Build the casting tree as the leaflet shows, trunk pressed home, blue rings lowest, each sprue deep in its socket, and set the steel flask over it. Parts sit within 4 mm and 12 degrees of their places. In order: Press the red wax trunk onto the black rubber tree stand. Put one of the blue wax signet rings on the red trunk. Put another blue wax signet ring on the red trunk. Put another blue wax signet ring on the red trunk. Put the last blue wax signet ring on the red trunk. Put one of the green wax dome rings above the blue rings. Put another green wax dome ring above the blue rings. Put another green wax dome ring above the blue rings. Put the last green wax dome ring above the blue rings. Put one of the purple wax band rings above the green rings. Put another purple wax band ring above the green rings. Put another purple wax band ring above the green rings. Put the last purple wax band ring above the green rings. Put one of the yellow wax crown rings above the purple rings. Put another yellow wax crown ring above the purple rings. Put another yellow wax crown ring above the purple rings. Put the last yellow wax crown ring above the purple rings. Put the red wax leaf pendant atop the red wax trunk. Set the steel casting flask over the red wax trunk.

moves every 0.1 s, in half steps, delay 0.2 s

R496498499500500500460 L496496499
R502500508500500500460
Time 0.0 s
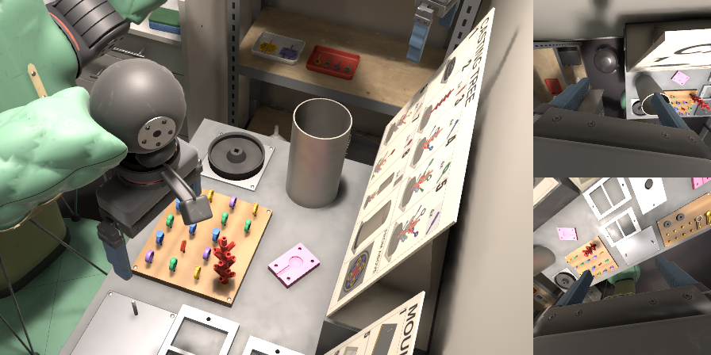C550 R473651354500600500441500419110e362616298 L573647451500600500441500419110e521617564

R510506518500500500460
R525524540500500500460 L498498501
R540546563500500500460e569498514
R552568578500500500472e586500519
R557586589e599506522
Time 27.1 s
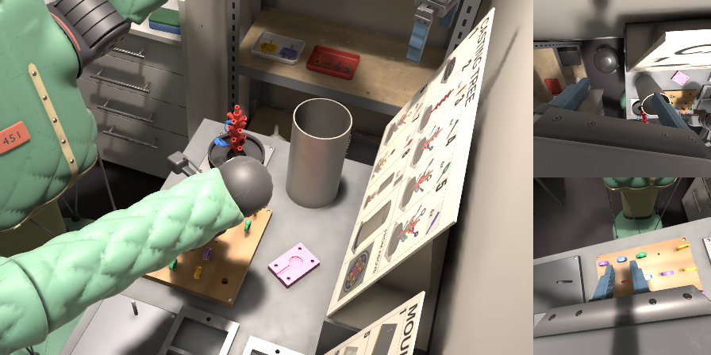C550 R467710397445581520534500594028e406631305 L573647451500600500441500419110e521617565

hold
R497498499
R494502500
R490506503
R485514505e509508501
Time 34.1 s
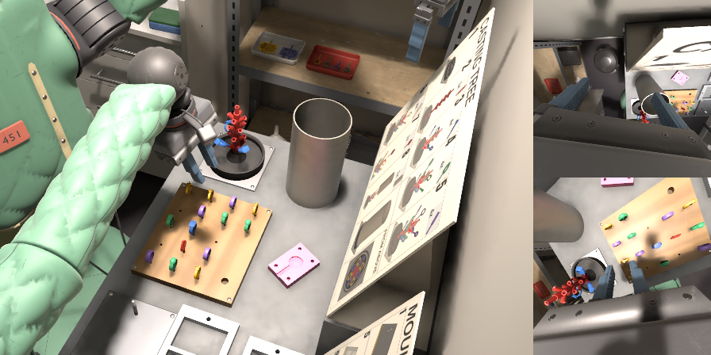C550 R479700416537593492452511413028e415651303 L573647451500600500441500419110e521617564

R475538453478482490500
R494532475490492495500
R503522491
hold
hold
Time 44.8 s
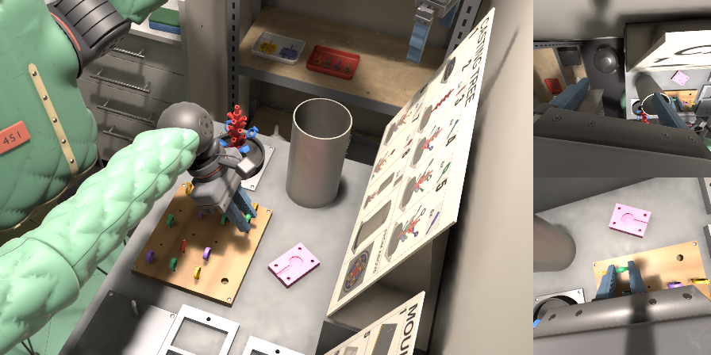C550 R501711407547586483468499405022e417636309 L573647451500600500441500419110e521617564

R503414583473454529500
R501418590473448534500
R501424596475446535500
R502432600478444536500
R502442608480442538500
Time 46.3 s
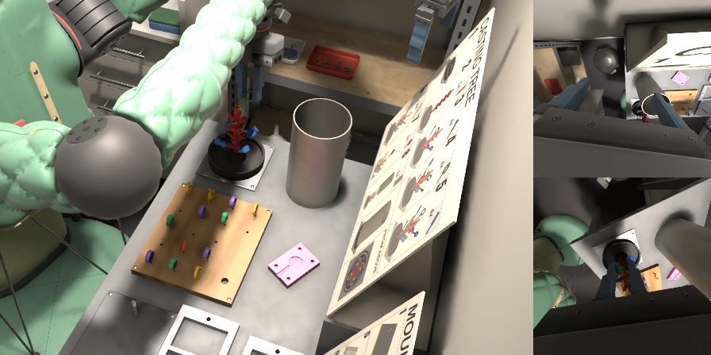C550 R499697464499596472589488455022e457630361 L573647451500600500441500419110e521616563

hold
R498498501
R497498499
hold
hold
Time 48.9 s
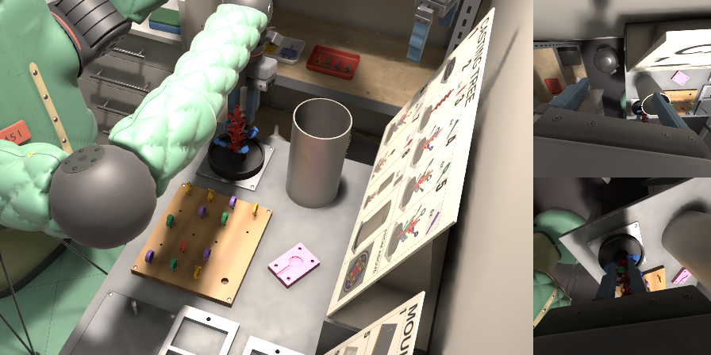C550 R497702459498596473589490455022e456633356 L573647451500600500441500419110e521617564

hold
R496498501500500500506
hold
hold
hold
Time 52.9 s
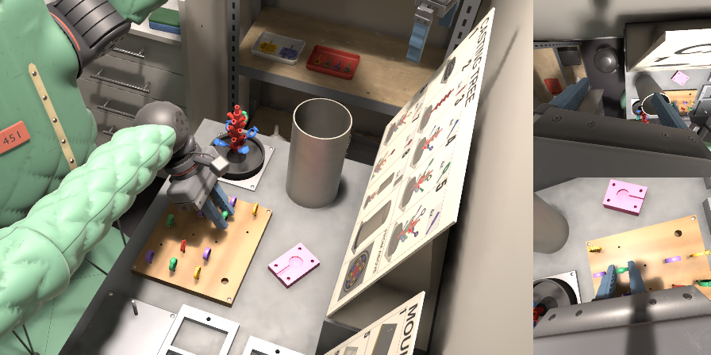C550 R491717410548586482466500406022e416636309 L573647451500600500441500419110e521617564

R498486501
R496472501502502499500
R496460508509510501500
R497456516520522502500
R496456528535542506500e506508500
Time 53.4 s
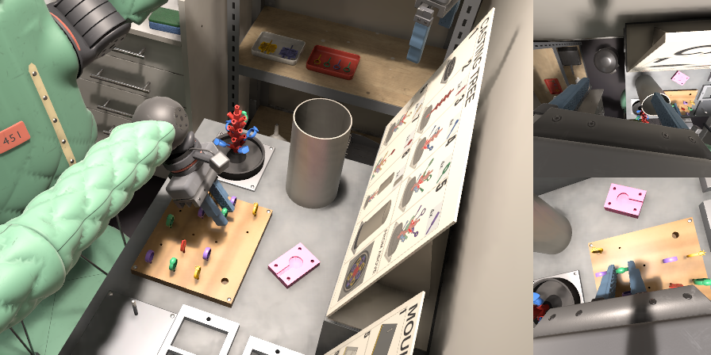C550 R491713410547587483463502407022e414634309 L573647451500600500441500419110e521617564

R495462539547560510500e515518500
R496466547553570515500e522524504
R496468554553576517500e525524507
R494468556550578520500e528522510
R495470558548578525500e531520513
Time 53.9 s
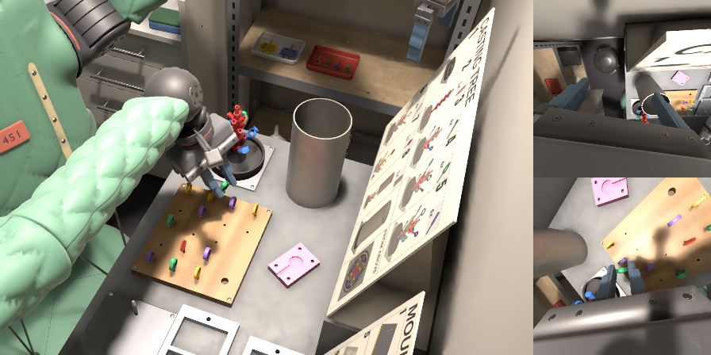C550 R491702422531595501417527452022e417636310 L573647451500600500441500419110e521617564

R496474562545580530500e534518517
R498480561541578531500e535518518
R499488559532570530500e536516520
R501496552525558528500e534514521
R500506542516536518500
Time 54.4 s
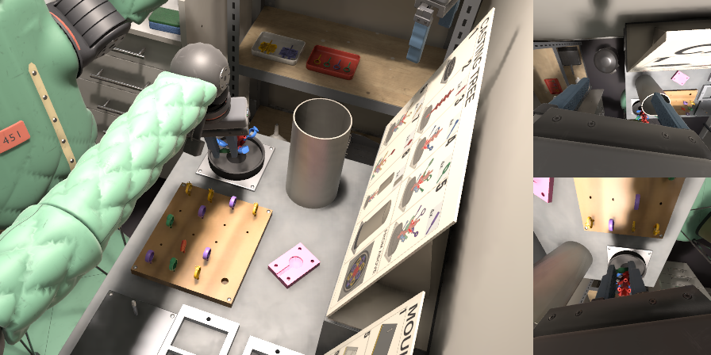C550 R491698436513597519402510518022e425638314 L573647451500600500441500419110e521617564

R503512530
R501510516
R500502506500500500500
hold
hold
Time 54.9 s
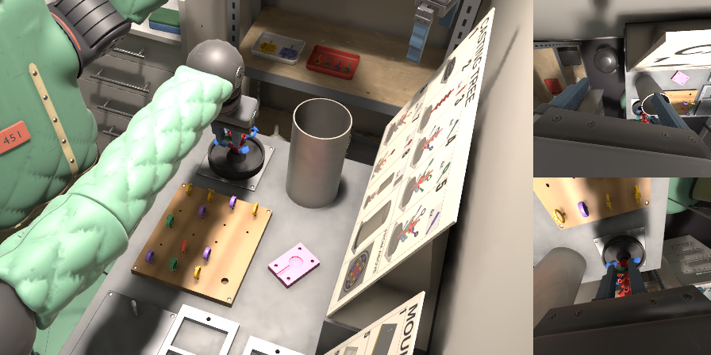C550 R492700443508597524406500534022e430640318 L573647451500600500441500419110e521617564

R497498499
R498500501499500498500
hold
R497502505499500498500
R500504506
R500506506
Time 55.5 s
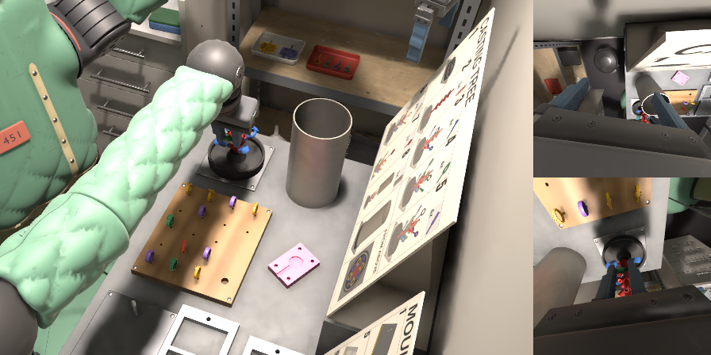C550 R492701443509597524406501534022e430639318 L573647451500600500441500419110e521617564

R500504506
R499502504
R499502504
hold
hold
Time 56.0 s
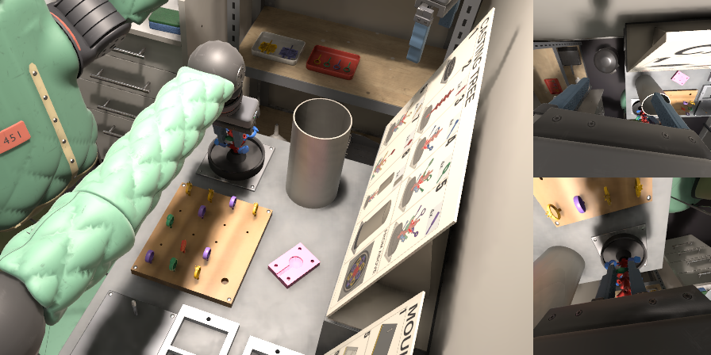C550 R492702445510597524406501534022e432640319 L573647451500600500441500419110e521617564

hold
R496498499500500500506
hold
hold
R498496501
R497488499
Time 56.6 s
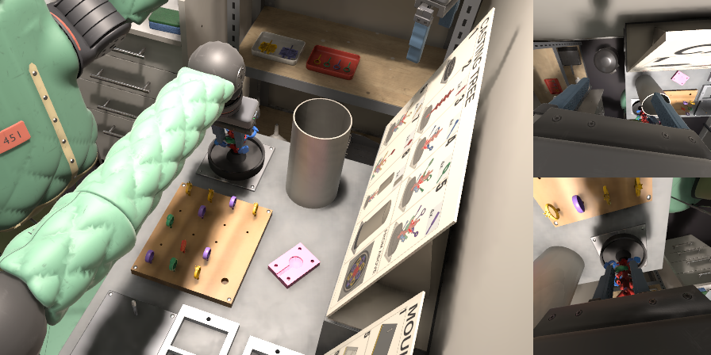C550 R492703445509597524406501534028e432640319 L573647451500600500441500419110e521617564

R496474495
R491458484501508504500
R483446472502520512500
R476452455501538525500
R470470442499558538500e466474483
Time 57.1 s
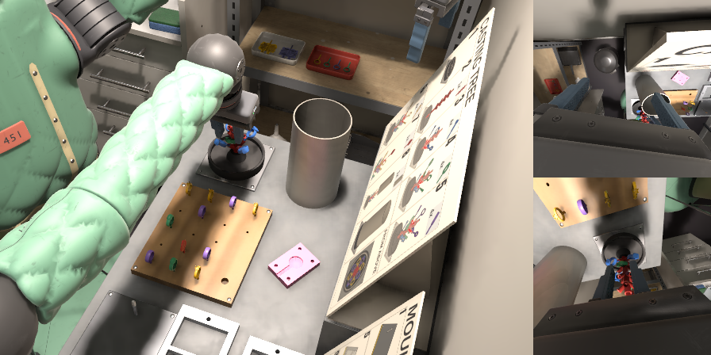C550 R491695442507597524409497540028e428637318 L573647451500600500441500419110e521617564

R464490432493572546500
R463506428490578549500
R460520426486580550500
R461528428482578550500e470482491
R460532431476576549500
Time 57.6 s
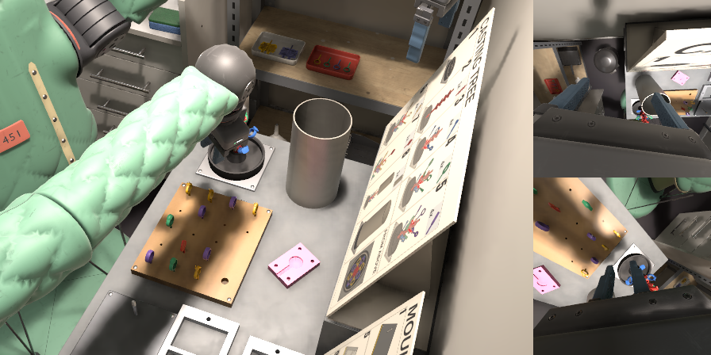C550 R483694425483596521456473586028e417630312 L573647451500600500441500419110e521617564

R460534437471574547500
R461540441469568543500
R463544449470558539500
R465542463477542528500e501494504
R471536482488522514500
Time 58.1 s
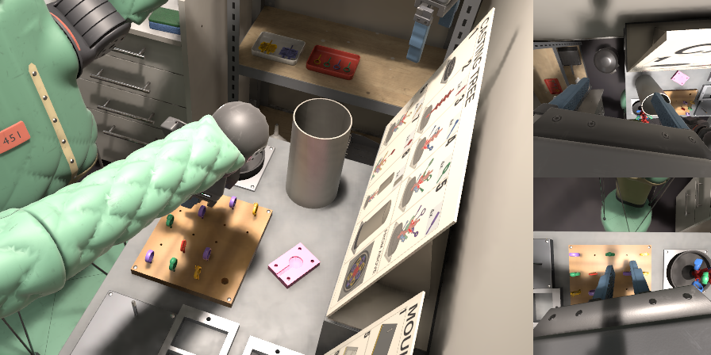C550 R473704409457589518524492597028e411624312 L573647451500600500441500419110e521617564

R482522497
R490510501
hold
hold
R494504502500500500500
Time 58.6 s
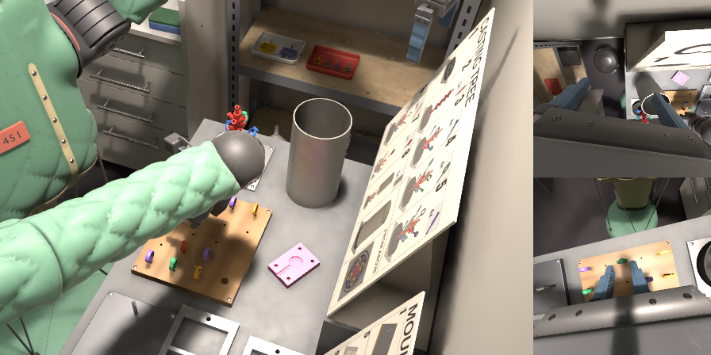C550 R469710407453587518534499594028e410624311 L573647451500600500441500419110e521617564

R490512503501500502500
R485522505
R483526505
R483524505
R487516504500500500500
hold
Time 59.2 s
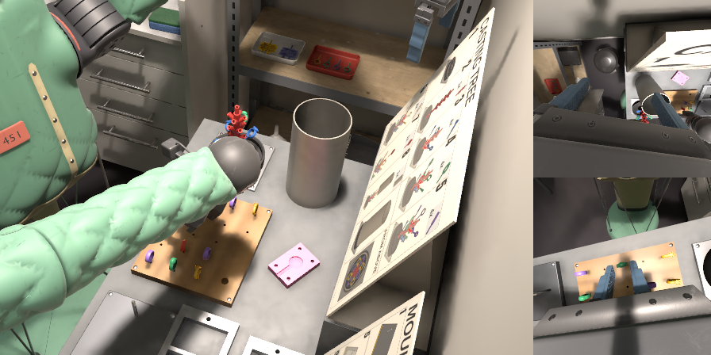C550 R467715408452586518534500594028e411627311 L573647451500600500441500419110e521617564

R496500501500500500493
hold
R497498499
hold
R497496499
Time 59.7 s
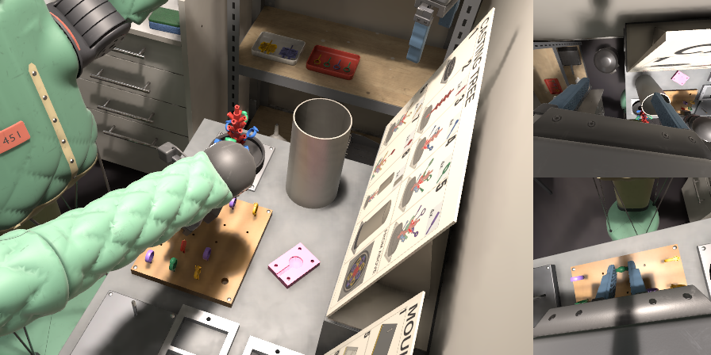C550 R466717408452586518534500594022e412627311 L573647451500600500441500419110e521617564

R497486499
R498470501
R500452508499500496500
R503440524496500489500e496458522
R514436558489500472500
R526436590482500455500
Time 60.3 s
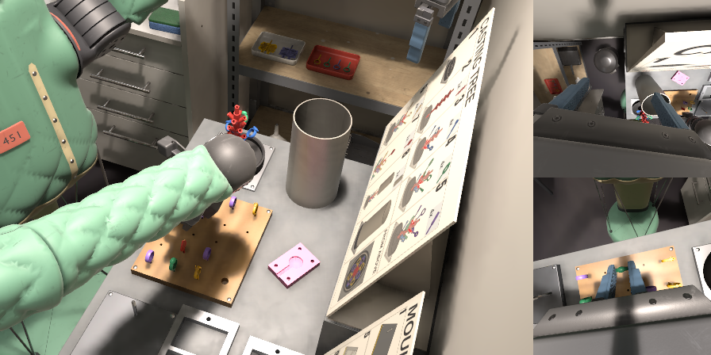C550 R466710409454587517534499594022e409622312 L573647451500600500441500419110e521617564

R534448615479500446500
R537460627480500441500
R543474631480500441500e534392644
R544486622481500445500
R543498606483500453500
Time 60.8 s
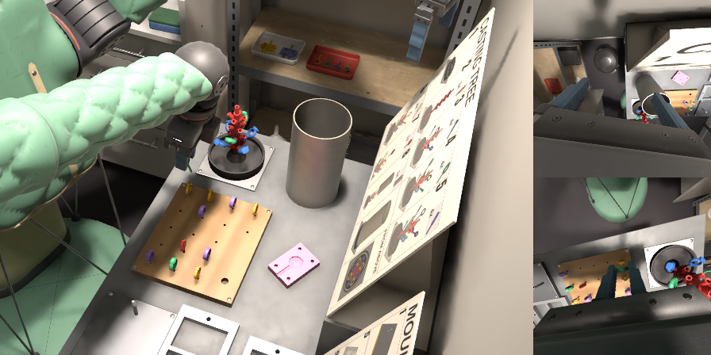C550 R474698435494600502534500594022e414594340 L573647452500600500441500419110e521617564

R538506580489500466500
R532514542496500480500
R524516511
R513510494
R503504495499500498500
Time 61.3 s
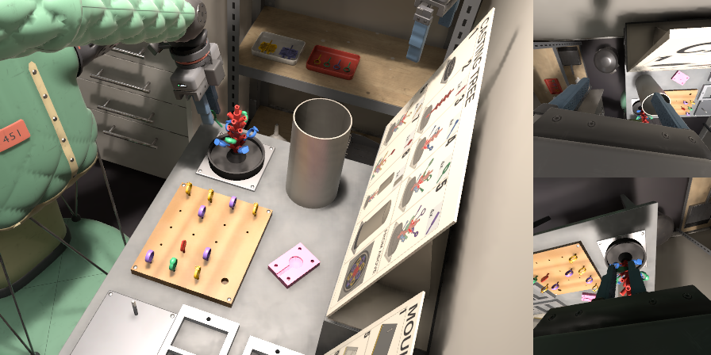C550 R485700456524597491534500594022e419582365 L573647451500600500441500419110e522616563

R496498501
hold
hold
hold
R499498496
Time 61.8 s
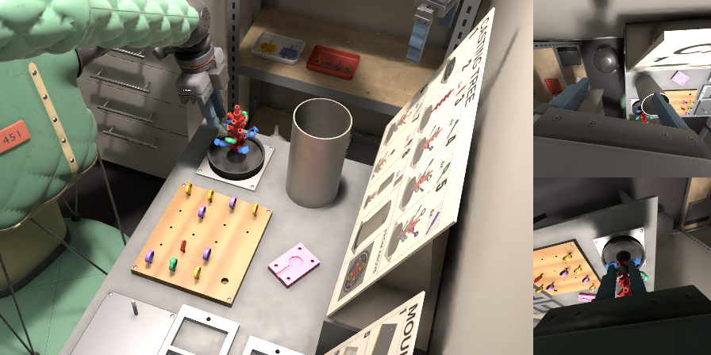C550 R486700456525596491534500594022e420582366 L573647451500600500441500419110e521617564

hold
R497498499
hold
hold
hold
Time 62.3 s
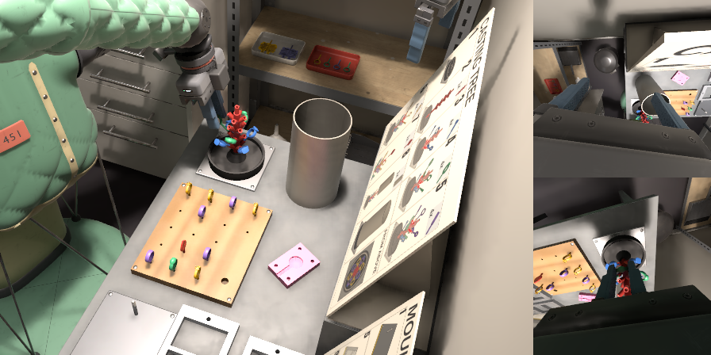C550 R486700455525596491534500594022e420582366 L573647451500600500441500419110e521617564

hold
R499498498
R501500497501500502500
R503504497
R503504497
R503504497
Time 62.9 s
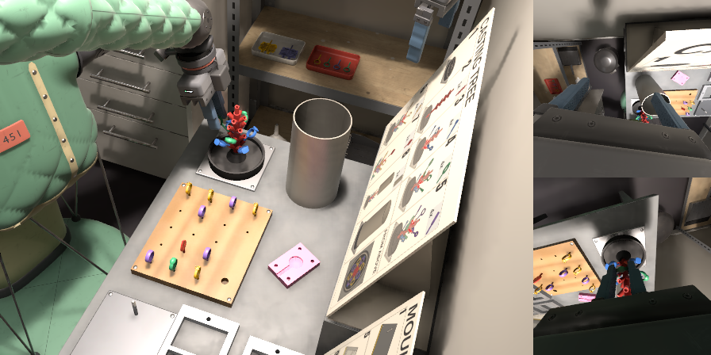C550 R486701455524597491534500594022e421583365 L573647451500600500441500419110e521617564

R503504497
R503504497
hold
hold
hold
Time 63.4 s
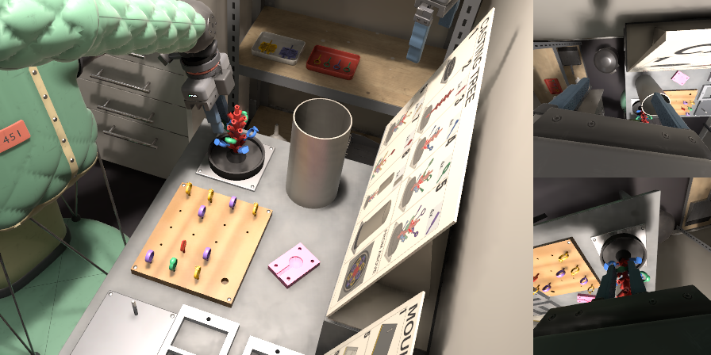C550 R488703454524597491534500594022e422584365 L573647451500600500441500419110e521617564

hold
hold
R496498501
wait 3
R496496499500500500506
hold
R498498501
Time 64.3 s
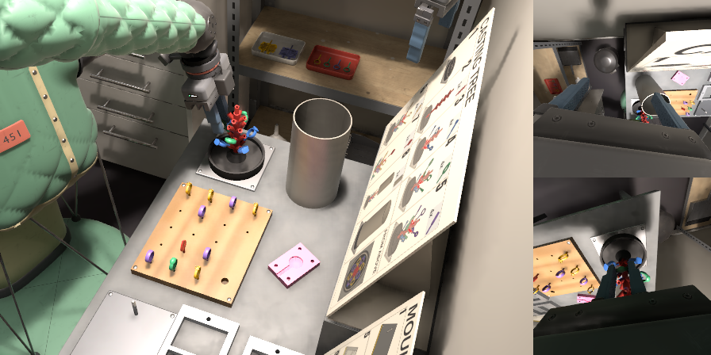C550 R488703455524597491534500594022e422584365 L573647451500600500441500419110e521617564

R498498501
R496490501
R492478500
R488462495
R485448486501500504500
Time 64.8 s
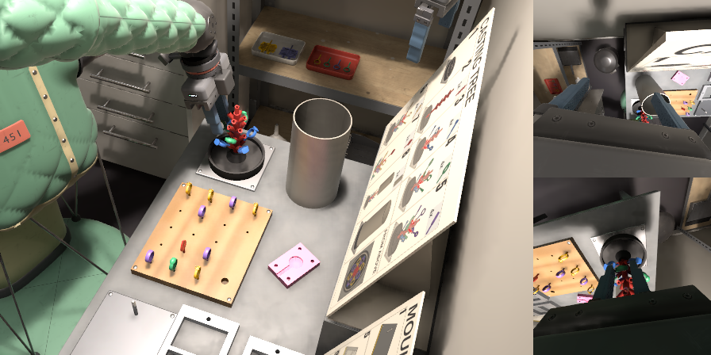C550 R488702455524597491534500594028e421583365 L573647451500600500441500419110e521617564

R484448461505500515500
R485460425511500528500e485552398
R488480393516500539500e490578373
R490494373519502547500
R489508371517500549500
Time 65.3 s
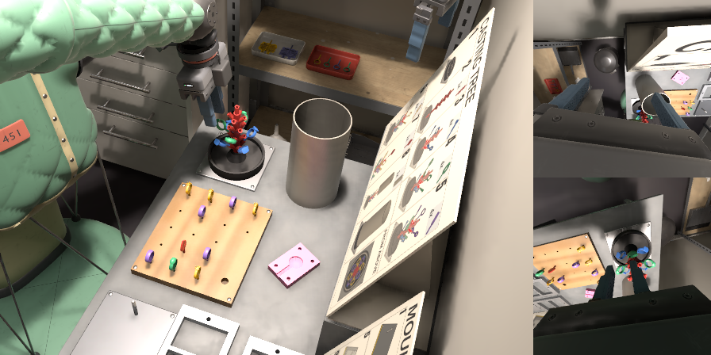C550 R484691441506600498534500594028e414591345 L573647451500600500441500419110e521617563

R489516371517500547500
R487520372517500547500
R487526372517500547500
R484532375515500548500e499588437
R481540378515500548500e503584449
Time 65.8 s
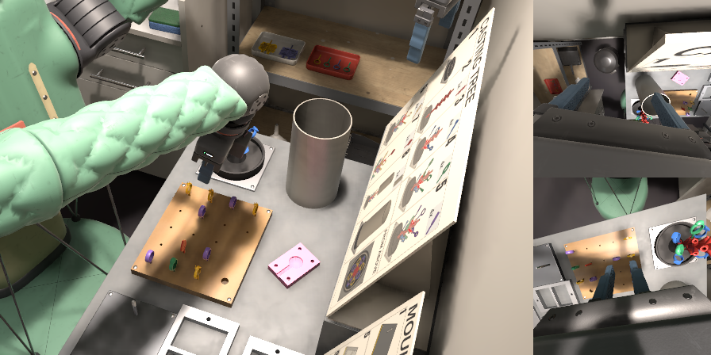C550 R483695411469594512534499594028e410615317 L573647451500600500441500419110e521617564

R474546395515500541500e503578457
R466554418512500532500
R466548452506500519500
R469536482
R479518500498498501500
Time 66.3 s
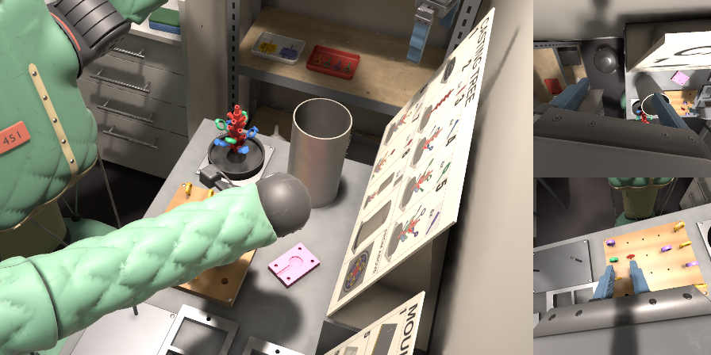C550 R477707384438575524535499594028e407632305 L573647451500600500441500419110e521617564

R489508504
hold
hold
hold
hold
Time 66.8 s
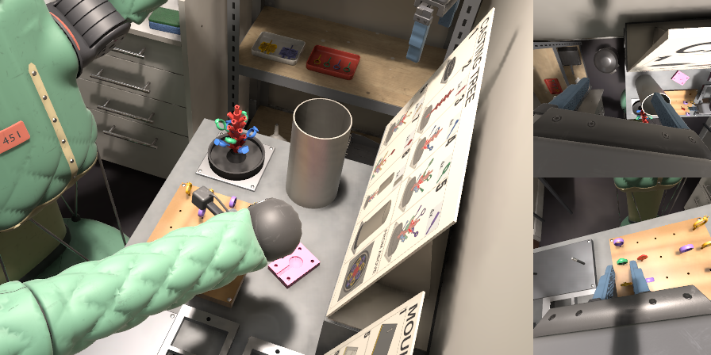C550 R474711384437574523534500594028e407633305 L573647451500600500441500419110e521617564

R492502502
R487508504
R481518506
R477522507
R479520507
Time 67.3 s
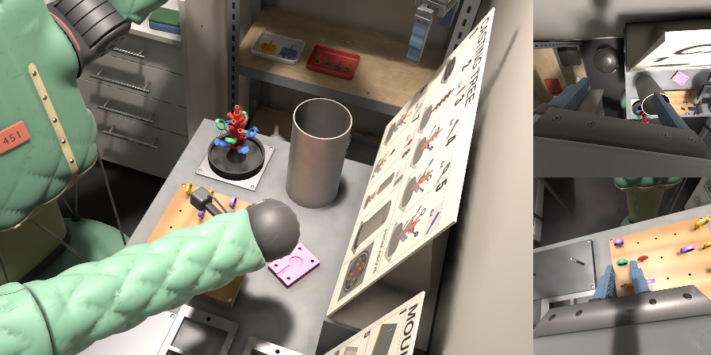C550 R472712384437574523534500594028e406634304 L573647451500600500441500419110e521617564

R485514505
R490506503
R494500502501500502493
hold
hold
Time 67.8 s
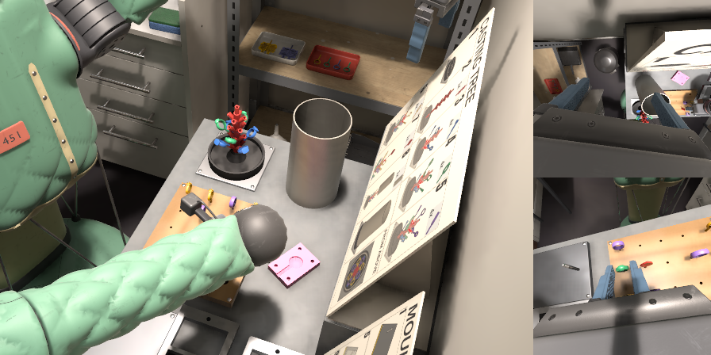C550 R469717386437574523534500594028e406636303 L573647451500600500441500419110e521617564

hold
R497496499
R497486499
R498472501501500497500e502490506
R502454506505494494500
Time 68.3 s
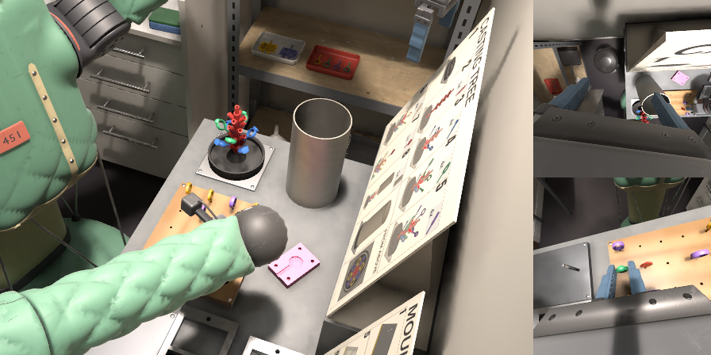C550 R469716386436574523534500594022e406636303 L573647451500600500441500419110e521617564

R507444515512484490500
R517438528524466482500
R525436540535448472500
R529444545540436467500e533528504
R529452547541430464500e538532507
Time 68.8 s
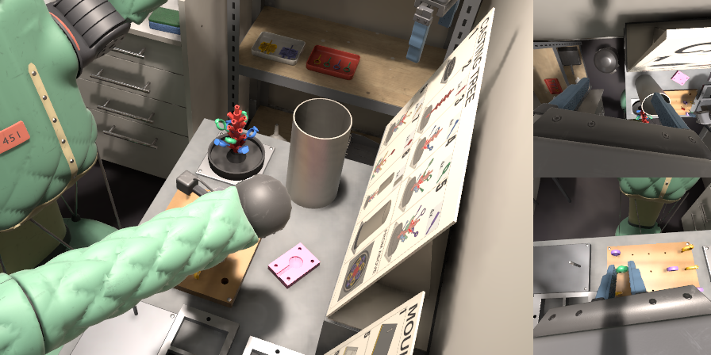C550 R473702391441578521511482598022e406634304 L573647451500600500441500419110e521617564

R530458549539428465500e543534512
R533460553538426467500e550540514
R534462556536424468500e559540521
R535468558534422468500e560540525
R538474561530420468500e564542530
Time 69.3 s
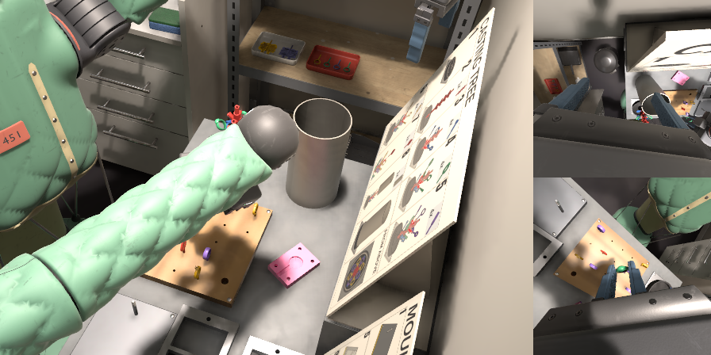C550 R482691405455588516442458570022e417641307 L573647451500600500441500419110e521617564

R538476561528420468500e565540534
R537482564525418471500e569540539
R537486564523418472500e567540542
R537494566521414473500e569544548
R537498564517414474500e561530548
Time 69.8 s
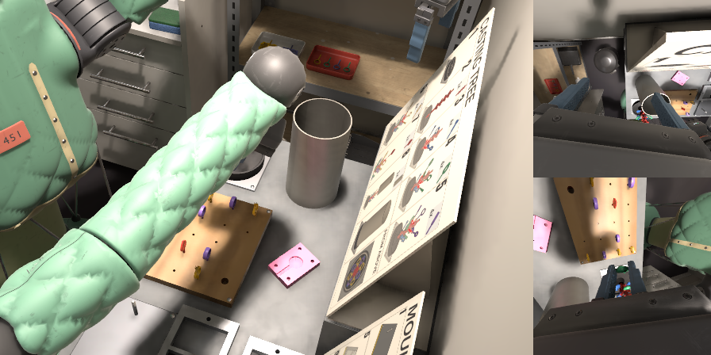C550 R492686421470595510405470500022e432649316 L573647451500600500441500419110e521617564

R534504563513416475500e549500550
R532506563511414474500e547498550
R530516562509412474500e548520546
R527526561506412477500
R522540558503424482500
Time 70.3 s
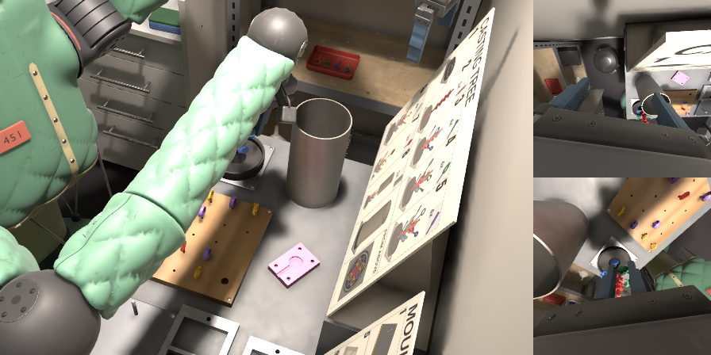C550 R502688438486599505429494430022e445652328 L573647451500600500441500419110e521617564

R515548554500440485500
R502544535500466492500
R492534515
R490518503
hold
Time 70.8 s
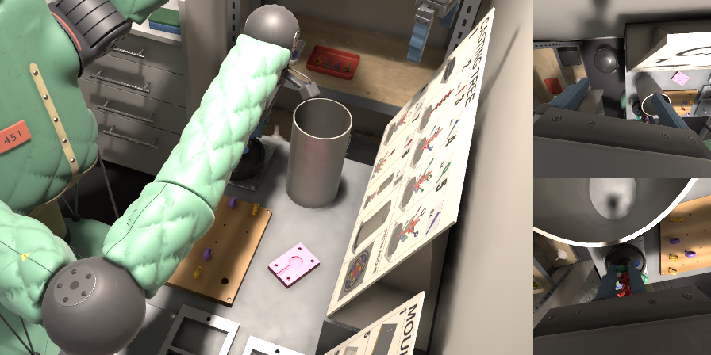C550 R505699449495600501466499406022e453660336 L573647451500600500441500419110e521617564

hold
hold
R496498501502500499500
R496498501503502497500
R494500500
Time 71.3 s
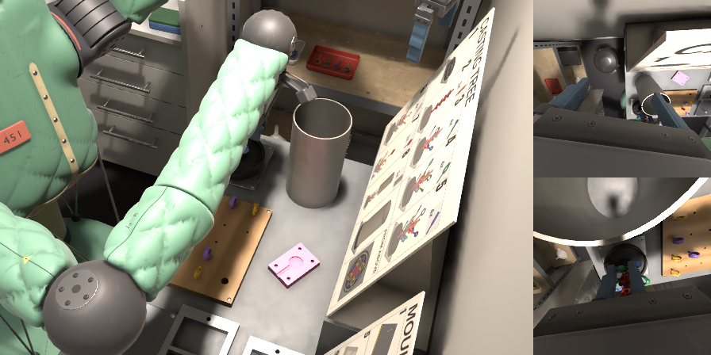C550 R505700449495600502466500406022e453661336 L573647451500600500441500419110e521617564

R490502501
R489504504
R490504503
R490504503
R492504502
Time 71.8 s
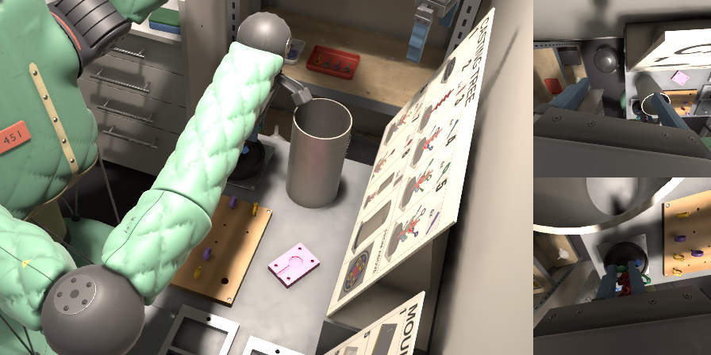C550 R503702449496600503465501406022e453662335 L573647451500600500441500419110e521617564

R494502500
R496500499502500499500
hold
hold
R496496501
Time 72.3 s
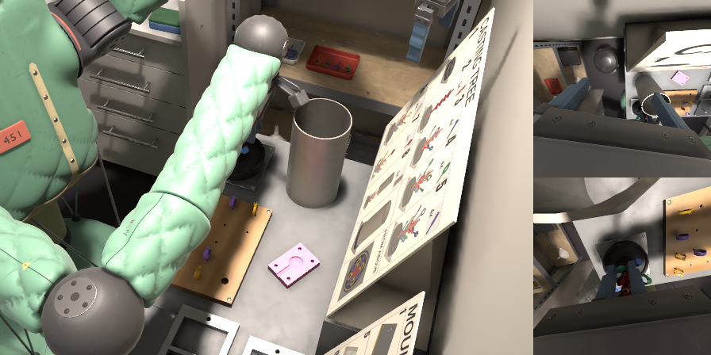C550 R502703450496600504465502406022e452663334 L573647451500600500441500419110e521617564

hold
hold
hold
hold
R496496501500500500506
hold
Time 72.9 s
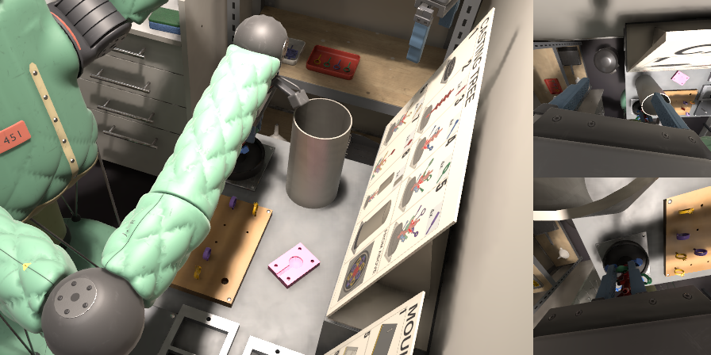C550 R502703450496600504465502406022e453663334 L573647451500600500441500419110e521617564

hold
R497496499
R497490499
R497480499
R497460497499500498500
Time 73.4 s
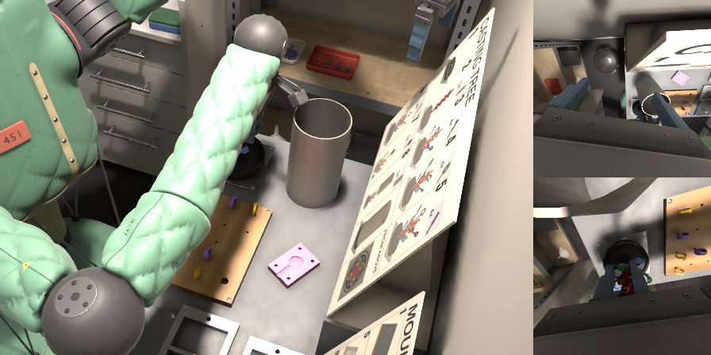C550 R502702450496600504465502406028e453662334 L573647451500600500441500419110e521617564

R495438489498500494500
R488430474493500485500
R475436453490500474500
R461466435485500465500e441458445
R454502420484500461500e428474430
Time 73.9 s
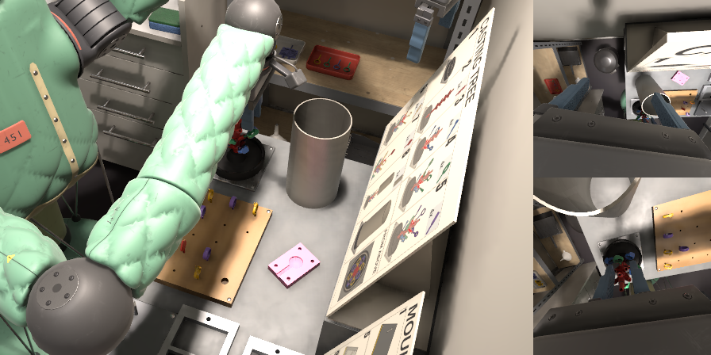C550 R500689445506600499465502406028e447653331 L573647451500600500441500419110e521617564

R456538419483500459500e432502429
R461568422483500459500e437522434
R470578436485500465500
R481578452487498473500
R492562469493500483500
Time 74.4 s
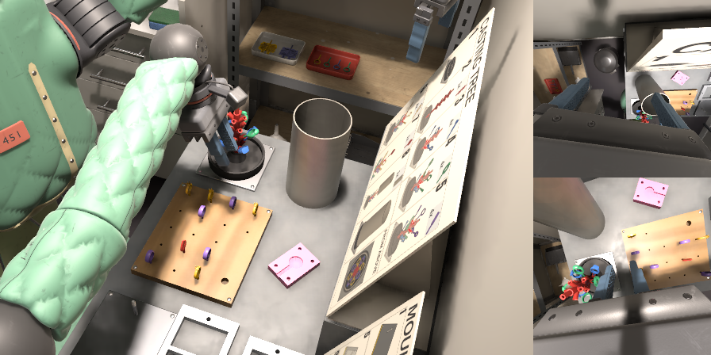C550 R490700425540590486465501406028e430651314 L573647451500600500441500419110e521617564

R503542482496500493500
R506522492
hold
hold
hold
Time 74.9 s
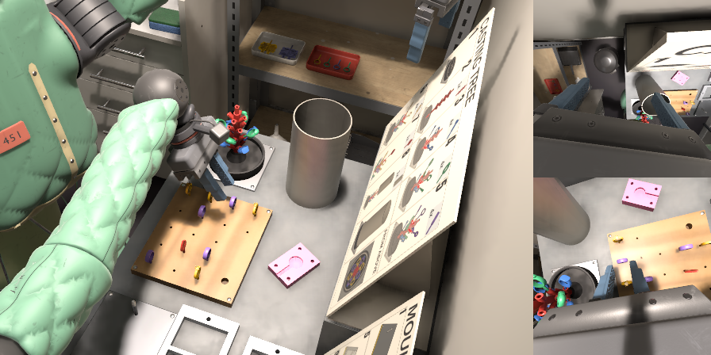C550 R491710420547586482466500406028e428657311 L573647451500600500441500419110e521617564

hold
R497498499
R499498498
hold
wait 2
R501504497
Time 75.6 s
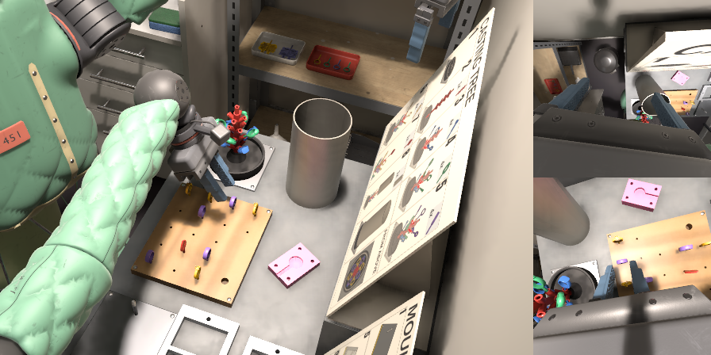C550 R491710420547587482466500406028e428657310 L573647451500600500441500419110e521617564

R505512496
R511520495
R513526496
R511524496
R507518496
R503508497501500497500
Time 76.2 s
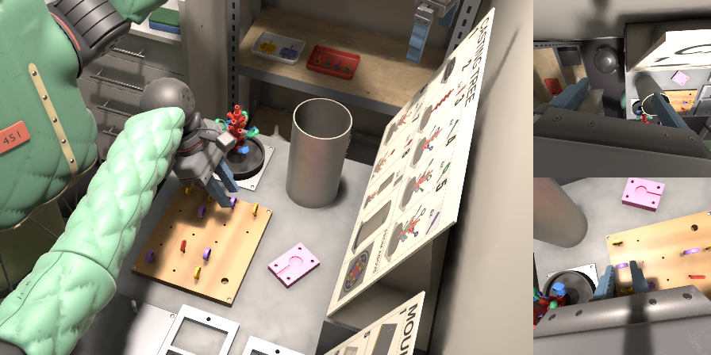C550 R494715419547587482466499406028e429661310 L573647451500600500441500419110e521617564

R500500500501500497493
hold
hold
hold
R496496499
